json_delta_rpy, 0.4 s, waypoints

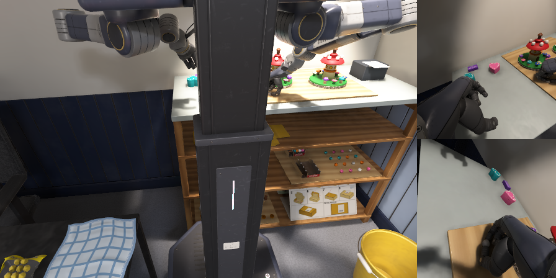R 402 -273 865, 0 0 -100, 71 71 0, 4, tips 18 32 107, 18 60 108, 6 43 74, -10 40 66, -21 39 60. L 368 23 1002, -4 -43 -90, -100 9 0, 32, tips 15 -14 125, 15 -80 126, 7 -43 74, -10 -40 66, -22 -39 60. Base. Camera -568 82 1303, 83 -6 -55, -9 -100 -3

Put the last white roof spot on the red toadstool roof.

{"right": {"position": {"x": 0.1, "y": -0.1, "z": 5.2}, "rotation": {"roll": -0.4, "pitch": 0.2, "yaw": 0.8}, "grip": 0.00, "thumb": {"thumb_x": 0.0, "thumb_y": 3.5, "thumb_z": -2.7}, "index": {"index_x": 0.1, "index_y": -3.9, "index_z": -1.8}, "middle": {"middle_x": 0.0, "middle_y": 0.1, "middle_z": -4.7}, "ring": {"ring_x": 0.0, "ring_y": 0.0, "ring_z": -4.0}, "little": {"little_x": 0.9, "little_y": 0.0, "little_z": -3.9}}, "left": {"position": {"x": -0.1, "y": -0.2, "z": 0.0}, "rotation": {"roll": -0.3, "pitch": 0.4, "yaw": 0.0}, "thumb": {"thumb_x": 0.1, "thumb_y": 0.0, "thumb_z": 0.0}, "index": {"index_x": 0.0, "index_y": -0.1, "index_z": 0.0}, "middle": {"middle_x": -0.1, "middle_y": -0.1, "middle_z": -0.9}, "ring": {"ring_x": -0.2, "ring_y": -0.2, "ring_z": -0.7}, "little": {"little_x": 0.3, "little_y": 0.0, "little_z": -0.1}}, "base": {"forward": 0.4, "left": 0.2, "turn_left": 0.0}}
